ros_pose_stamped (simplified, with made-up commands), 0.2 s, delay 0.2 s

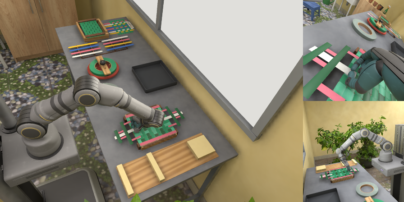R 459 -42 26, -20 -1 -98, -4 100 -1, 0, tips 15 32 91, 16 47 91, 5 37 63. Base. Camera 192 -639 945, 34 59 -73, 90 -44 7
pose: {position: {x: 0.4585, y: -0.0419, z: 0.0256}, orientation: {x: 0.018, y: -0.995, z: 0.005, w: 0.101}}
gripper: {position: 0.0000}
thumb: {thumb_x: 0.0148, thumb_y: 0.0317, thumb_z: 0.0907}
index: {index_x: 0.0157, index_y: 0.0471, index_z: 0.0915}
middle: {middle_x: 0.0054, middle_y: 0.0366, middle_z: 0.0626}
base: {forward: 0.0000, left: 0.0000, turn_left: 0.000}

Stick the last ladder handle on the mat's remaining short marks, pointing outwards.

pose: {position: {x: 0.4583, y: -0.0425, z: 0.0186}, orientation: {x: 0.018, y: -0.995, z: 0.006, w: 0.100}}
thumb: {thumb_x: 0.0148, thumb_y: 0.0317, thumb_z: 0.0908}
index: {index_x: 0.0157, index_y: 0.0474, index_z: 0.0921}
middle: {middle_x: 0.0054, middle_y: 0.0366, middle_z: 0.0631}
base: {forward: -0.0001, left: -0.0001, turn_left: 0.000}
